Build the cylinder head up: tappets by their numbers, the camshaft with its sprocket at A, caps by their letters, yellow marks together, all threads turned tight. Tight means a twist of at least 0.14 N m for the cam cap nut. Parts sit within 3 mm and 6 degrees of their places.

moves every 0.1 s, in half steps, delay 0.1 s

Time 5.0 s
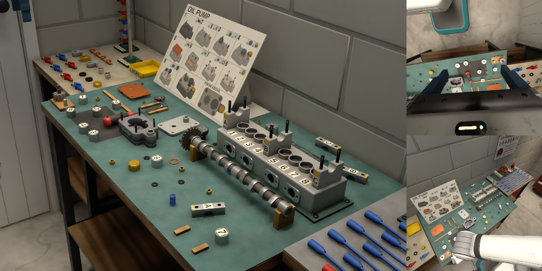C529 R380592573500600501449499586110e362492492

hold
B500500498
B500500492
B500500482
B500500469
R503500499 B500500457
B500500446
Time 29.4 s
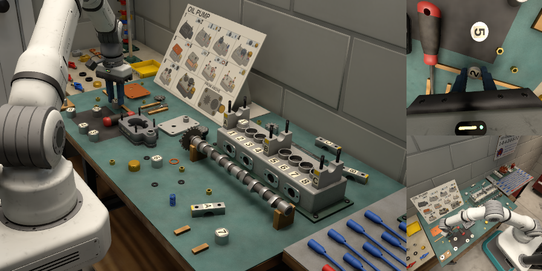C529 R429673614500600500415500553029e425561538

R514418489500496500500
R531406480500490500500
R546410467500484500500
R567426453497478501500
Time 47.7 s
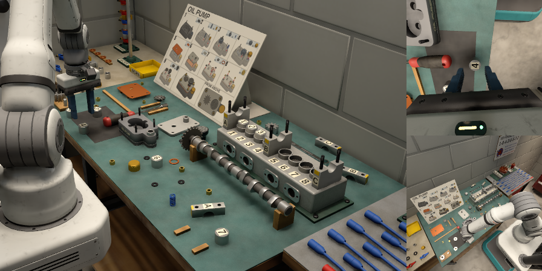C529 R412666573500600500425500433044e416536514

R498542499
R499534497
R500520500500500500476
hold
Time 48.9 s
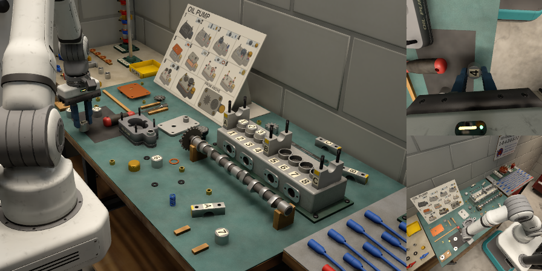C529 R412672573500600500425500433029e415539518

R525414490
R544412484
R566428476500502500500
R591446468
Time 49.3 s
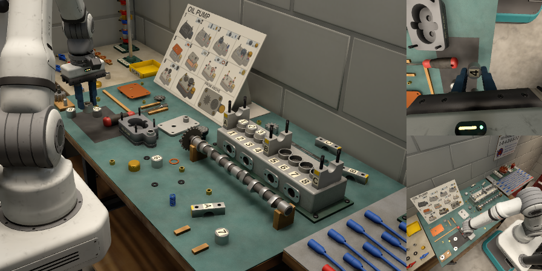C529 R418655571500600500425500434029e418531507

R605468462500502500500
R615482460500502500500
R618492459498504499500
R620494458
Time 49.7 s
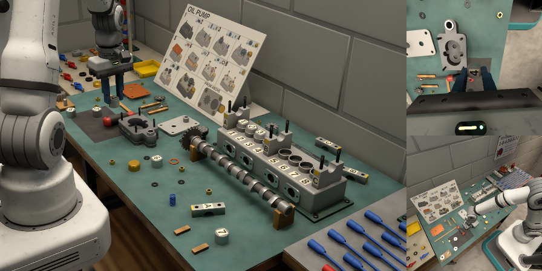C529 R441649564499600501424500435029e427526498

R620496458499504497500
R620496458
R620496458501502498500
R620496458500504500500
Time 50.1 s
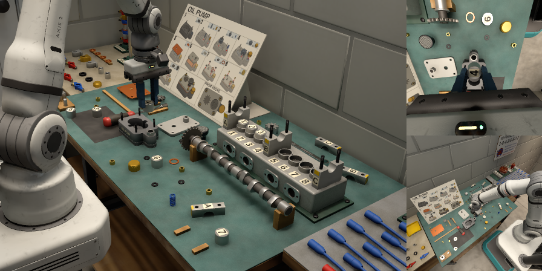C529 R465647555500600500422500437029e436525493

R620496458
R620496458
R620496458499502497500
R620494458499504497500
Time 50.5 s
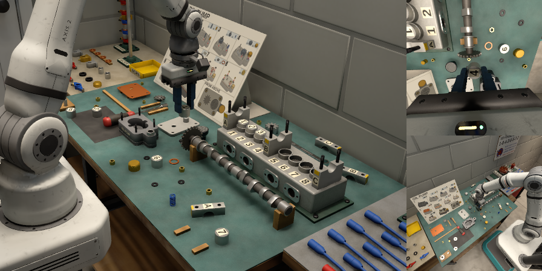C529 R490646547499600501421500439029e446527491

R622496459
R622496459500504500500
R622496459500504500500
R620494458
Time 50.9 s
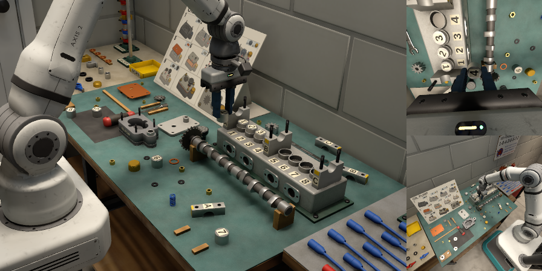C529 R516645538499600501419500441029e458530489

R615498460499502497500
R610502462499504497500
R584512471
R547524484
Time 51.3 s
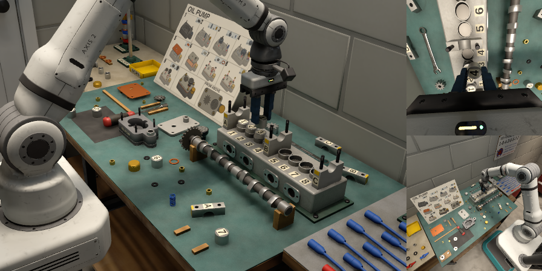C529 R539645530500600500418500443029e471537487

R515526497
R502514501
hold
hold
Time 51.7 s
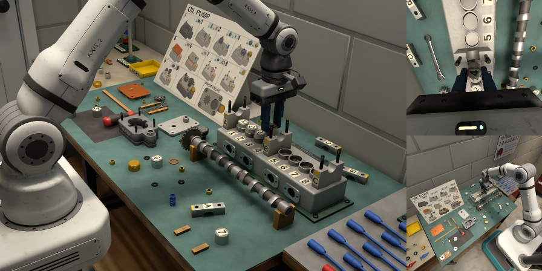C529 R543649529500600500418500443029e476540488

hold
R500510500
R500522500
R500528500
R500526500
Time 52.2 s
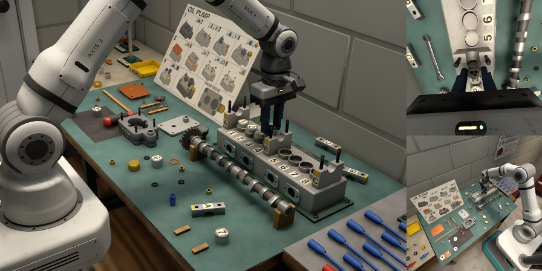C529 R543652529501600500418501443029e476541488

R500522500
R500520500
R498518499
R500516500
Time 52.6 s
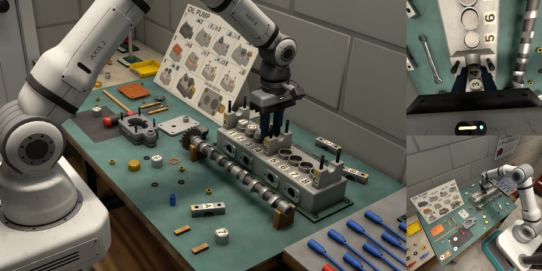C529 R543656529501600500418501443029e478543489

R500508500
hold
hold
R500500500498500499512
hold
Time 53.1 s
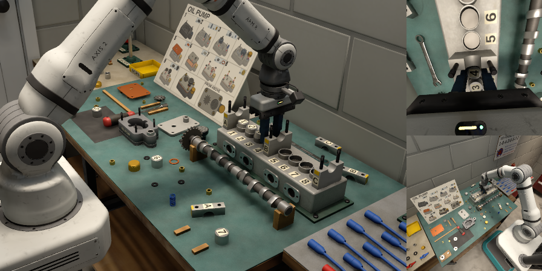C529 R543658529501600500418501443029e479544490

hold
hold
R498490499
R498474499
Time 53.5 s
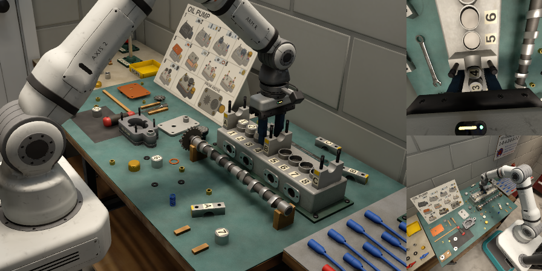C529 R543659529501600500418500443041e479544490

R495448502
R487424507
R470412518
R445418533500498500500
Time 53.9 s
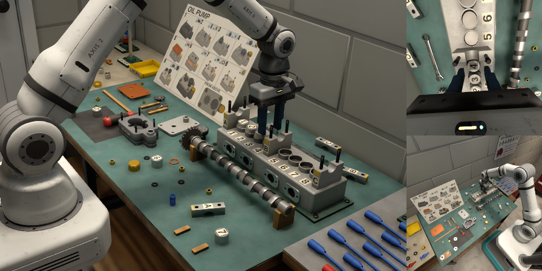C529 R542649530501600500418501443041e475540488

R420444547500498500503
R399476556499498502500
R391500563
R387512566502498501500
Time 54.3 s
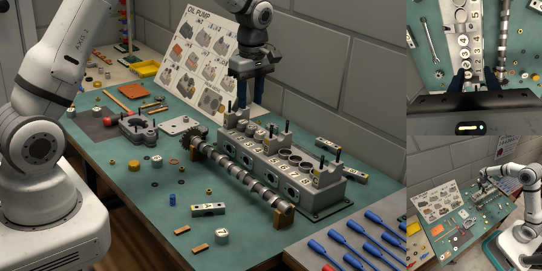C529 R526637538501600499419501442041e463532488

R385516567502496501500
R383518566
R385518567
R385518567500498500500
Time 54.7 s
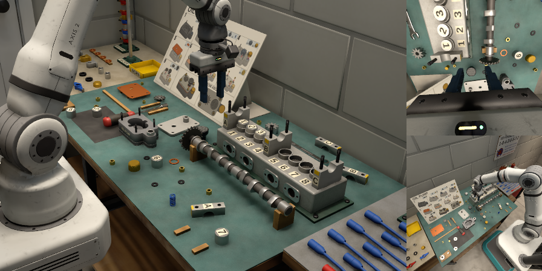C529 R505640550501600500420501440044e452530493

R385518567
R385518567502498501500
R387518566501498503500
R387518566501496503500
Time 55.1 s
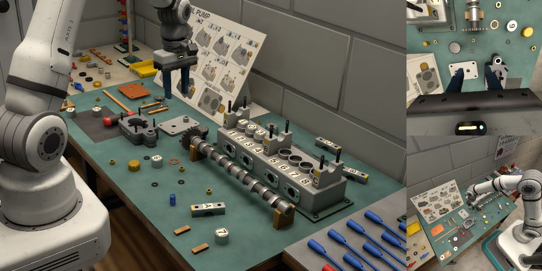C529 R478644566501600500421501439044e443530499

R385518567
R385518567
R385518567502498501500
R387520568
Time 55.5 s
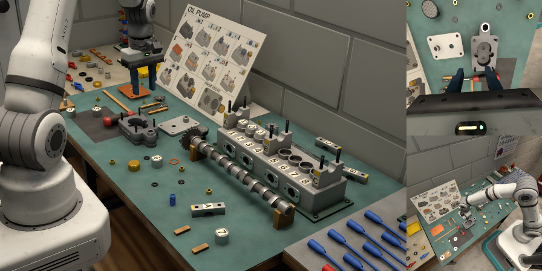C529 R454648579500600500422500438044e434533508

R386518569502496501500
R387518568
R395528561
R414546550
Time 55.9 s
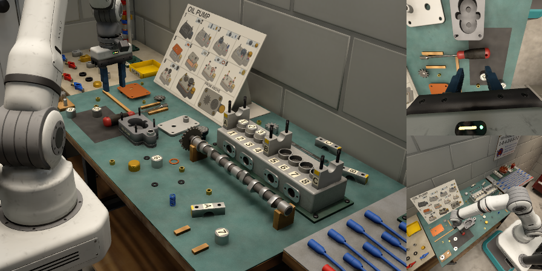C529 R430652593500600500423500436044e424538517

R441556535500498500500
R471552517
R491534504
R500516500
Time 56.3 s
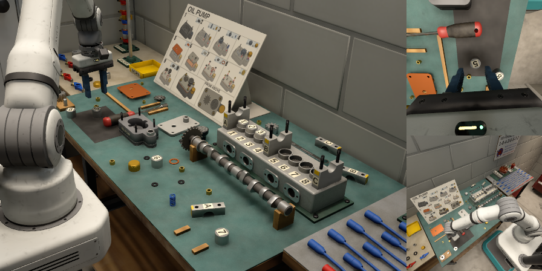C529 R417662600501600500424500436044e418547526

hold
hold
hold
hold
R500512500
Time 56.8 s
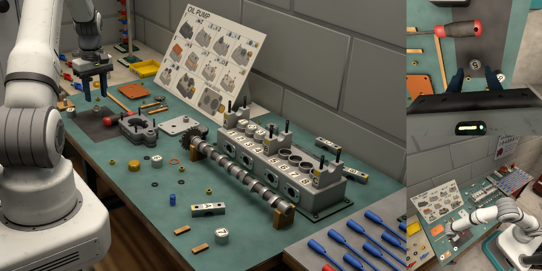C529 R417664601500600500423500436044e418548527

R498528499
R496542498
R496546498
R497538501
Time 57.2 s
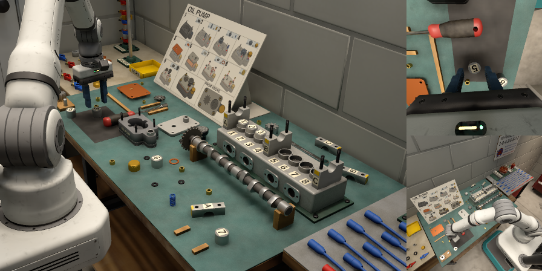C529 R416669600500600500423500436044e418550529

R500528500499500502476
hold
R500504500
hold
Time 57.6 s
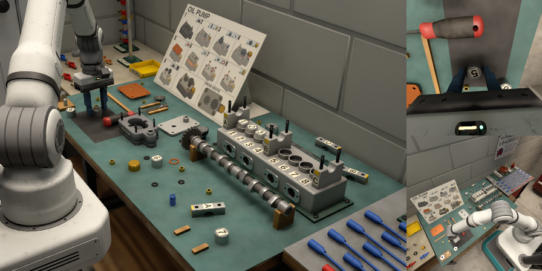C529 R416675600500600500424500436036e418553532

hold
hold
R500498500
R500484500
R503464499
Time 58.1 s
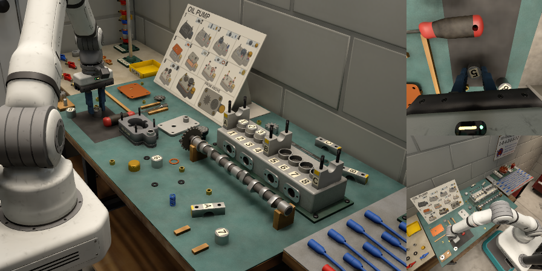C529 R416675600500600500424500436029e418553532

R507436495
R514416489
R530408482
R547412470500502500500
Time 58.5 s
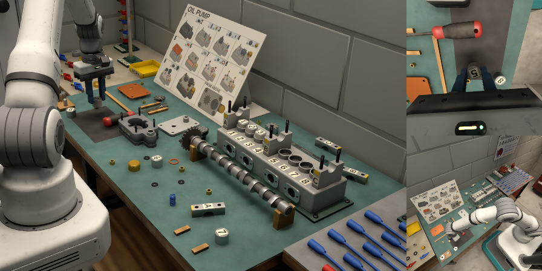C529 R417663600500600500424500436029e419547527

R569428457
R585444445500502500500
R598462436
R604472432498502499500
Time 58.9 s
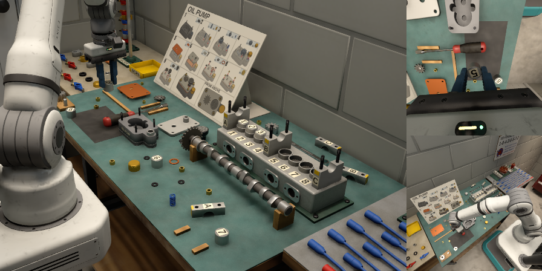C529 R431648591499600500423500436029e425536515

R607478431
R609480432499502497500
R609480432501502498500
R607478431500504500500
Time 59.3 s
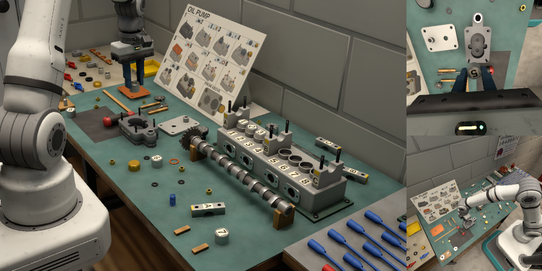C529 R453643578500600500422500437029e433530504

R607478431
R607480431
R609480432499502497500
R607480431
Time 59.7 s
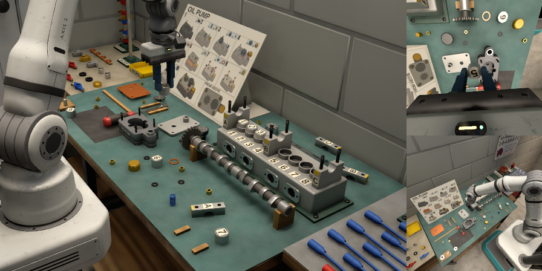C529 R475639564499600501421500439029e441527495

R607478431498502499500
R609478432500502500500
R608478434500502500500
R608480434
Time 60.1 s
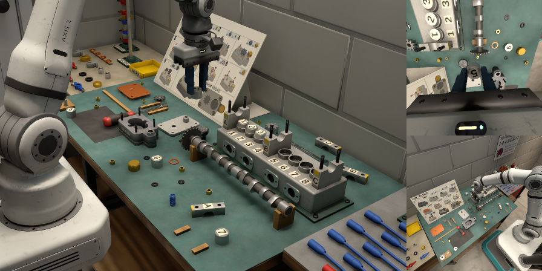C529 R498634550500600501420500440029e448526488

R608480434499502497500
R609480432498504499500
R607478431
R607482431500502500500
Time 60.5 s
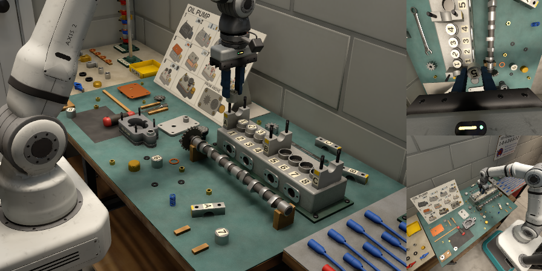C529 R521630536500600500419500441029e457528484

R603494436501502498500
R596512439
R579538451
R559560463
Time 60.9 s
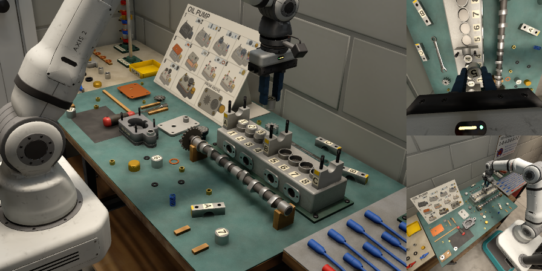C529 R542629522500600501418500442029e468532480

R535574480
R517576489
R506564496
R501546498500502500500
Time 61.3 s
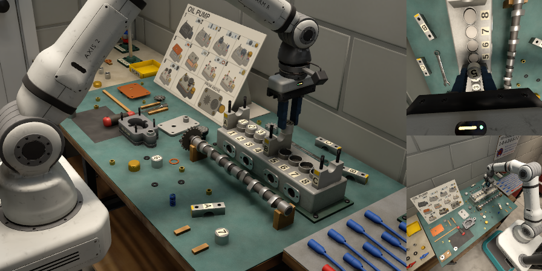C529 R551643517500600501418501442029e478539481

R498524499
hold
hold
hold
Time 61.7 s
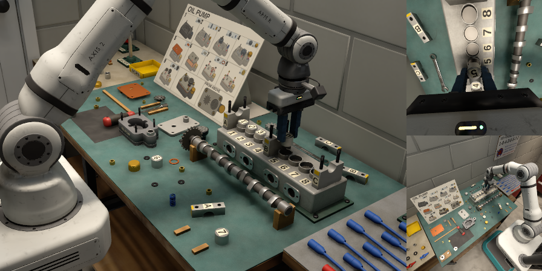C529 R551649517500600501418501443029e480541482

R500510500
R500522500
R502528501498500499500
R502526501
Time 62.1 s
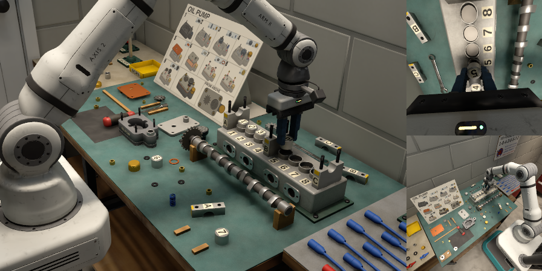C529 R551652517500600501418500443029e481542483

R499522502
R498520499
R500516500
R500514500
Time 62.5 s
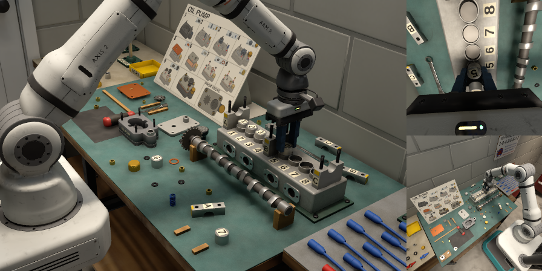C529 R552657517501600500418500443029e483544484

R500508500
hold
hold
R500500500500500500512
hold
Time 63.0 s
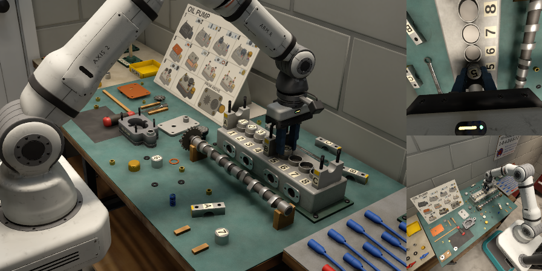C529 R552658517501600500418500443029e483545484

hold
hold
R498490499
R500474500
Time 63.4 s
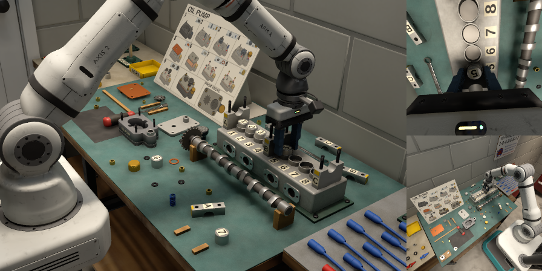C529 R552659517501600500418500443041e483545484

R496450500500498500500
R490424502
R473410504500494500500
R451412508500488500500
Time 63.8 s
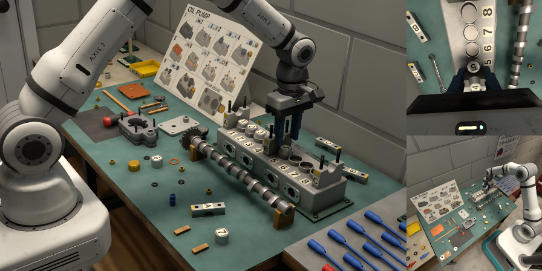C529 R551649517501600500418500442041e479541482

R422436512499482502500
R400466516499476502500
R383498518500472500503
R375520521502470501500
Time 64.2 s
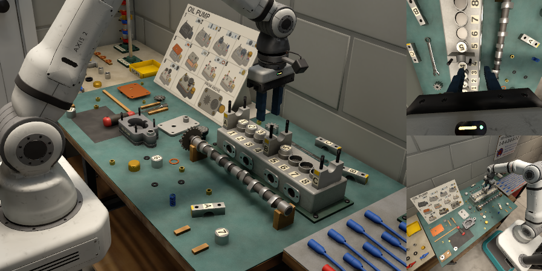C529 R536636519500600500426500433041e465531480

R373534520501468503500
R375538521499470502500
R375538521500470500500
R375538521502470501500
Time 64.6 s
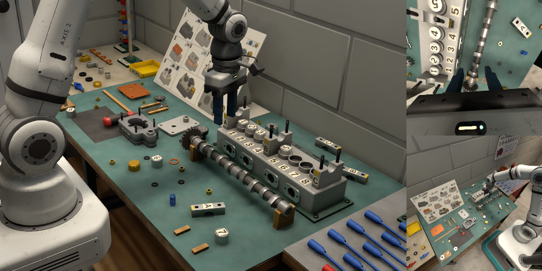C529 R510642523500600500442500418044e452525479

R375538519501470503500
R375540519499470502500
R387546518499472502500
R409560516502478501500
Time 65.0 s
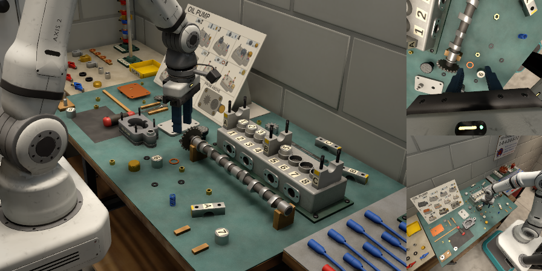C529 R484650527501600500461500408044e442522480

R443564511502486501500
R472556506
R490536502499498502500
R498516499
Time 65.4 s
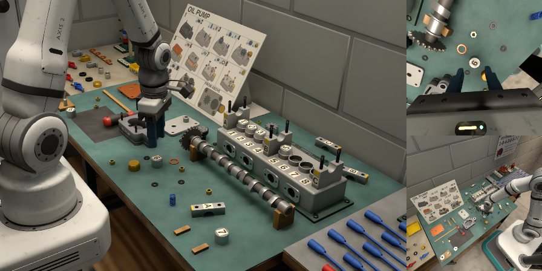C529 R471661529501600500472500404044e442524488

hold
hold
hold
R502514501
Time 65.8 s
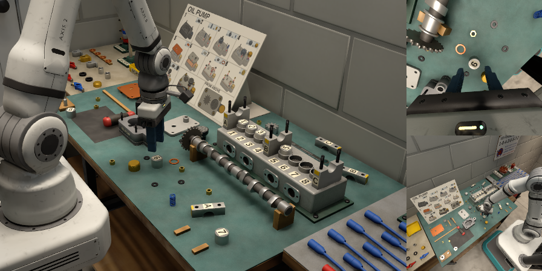C529 R470664529500600500472500404044e443525490

R502528501
R501542498
R501544498
R501538498
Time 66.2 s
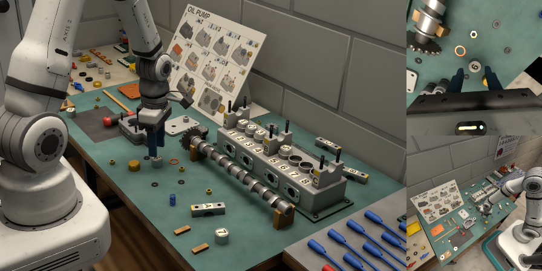C529 R470669530500600500472500404044e446528493

R500528500500500500476
R500514500
hold
hold
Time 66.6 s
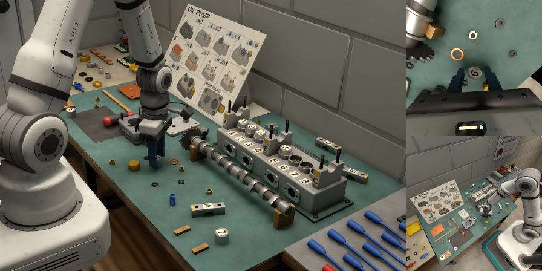C529 R470675529500600500472500404042e449531498

hold
hold
R498496499
R500482500
R501462498
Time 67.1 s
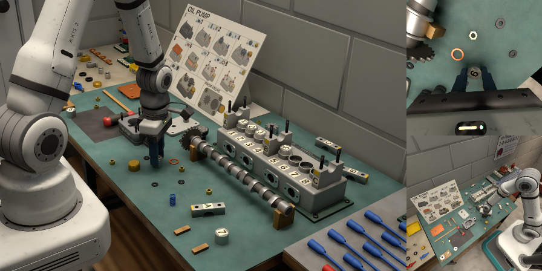C529 R470675529500600500472500404029e449531498

R508436497
R518414496500504500500
R538404492500510500500
R557408486500514500500
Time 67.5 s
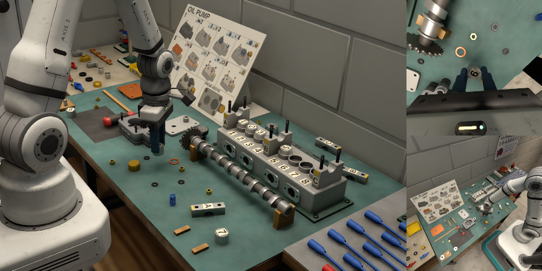C529 R472663529500600500471500404029e444525489

R582424481500518500500
R602440476500522500500
R617456473500526500500
R623466471498528499500
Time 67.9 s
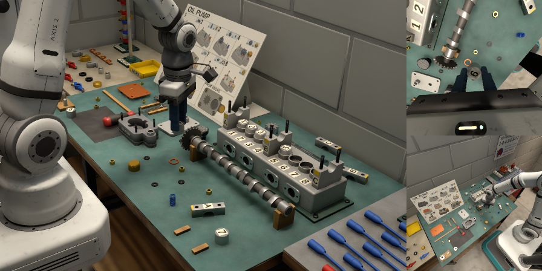C529 R488646525500600501459500409029e443521478

R626470470498530499500
R628470469499530497500
R628470469501528498500
R627470471501528498500
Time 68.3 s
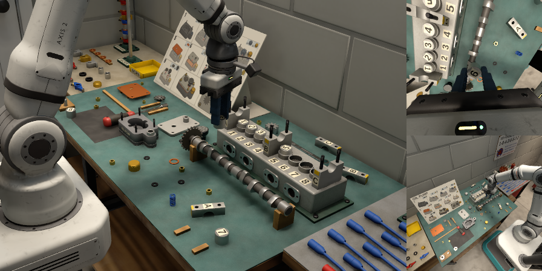C529 R514639519500600500441500419029e453524477

R627472471498530499500
R626476470498528499500
R616498472501526498500
R602524476501524498500
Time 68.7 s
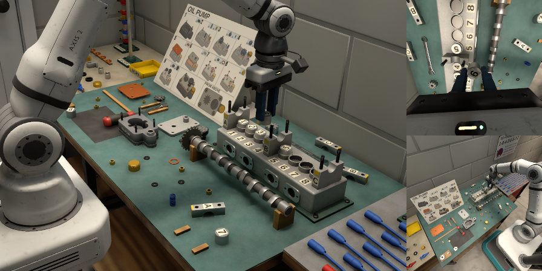C529 R540633513500600500426500432029e467531477

R572552483500516500500
R543570491498510499500
R517566498
R504550500
